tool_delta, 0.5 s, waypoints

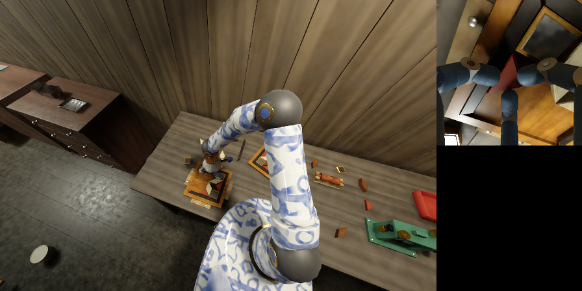R -29 762 337, 1 100 1, -34 1 -94, 20, tips 0 -18 132, 15 9 133, -16 9 132. Base. Camera 1583, 0 83 56, 100 0 0

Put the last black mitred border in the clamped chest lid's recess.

R501498489500500501505t500496500i504502500m496502500
